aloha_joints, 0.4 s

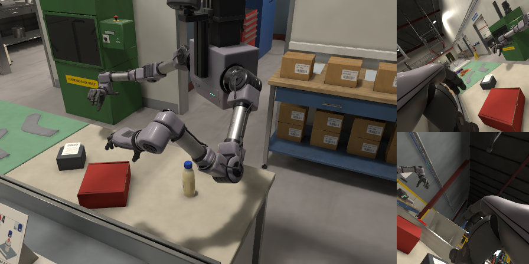R joints 19 59 45 148 -94 -96, 460 -529 219, 47 70 -54, 31 45 84, 46, tips 15 16 124, 23 77 125, 5 77 125, -11 40 66, -27 38 59. L joints 38 32 107 92 -93 -26, 535 224 367, 8 -45 -89, -34 83 -45, 66, tips 15 -6 124, 24 -87 126, 5 -87 125, -14 -87 122, -36 -87 109. Torso joints 583. Base. Camera 792 1169 966, -43 -76 -49, -87 50 -1
[0.659, 0.566, 1.872, 1.609, -1.618, -0.460, 0.69, 0.015, -0.006, 0.124, 0.024, -0.087, 0.126, 0.005, -0.087, 0.125, -0.014, -0.087, 0.122, -0.036, -0.087, 0.109, 0.334, 1.036, 0.783, 2.591, -1.647, -1.671, 0.48, 0.015, 0.016, 0.124, 0.023, 0.077, 0.125, 0.005, 0.077, 0.125, -0.011, 0.040, 0.066, -0.027, 0.038, 0.059, 0.583, 0.000, 0.000, 0.000]

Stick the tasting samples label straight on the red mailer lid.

[0.659, 0.571, 1.871, 1.613, -1.621, -0.460, 0.69, 0.015, -0.007, 0.124, 0.024, -0.087, 0.126, 0.005, -0.087, 0.125, -0.014, -0.087, 0.122, -0.037, -0.088, 0.109, 0.315, 1.039, 0.799, 2.606, -1.635, -1.674, 0.48, 0.015, 0.016, 0.124, 0.023, 0.077, 0.126, 0.005, 0.078, 0.125, -0.011, 0.040, 0.066, -0.027, 0.038, 0.060, 0.583, 0.033, -0.069, 0.178]
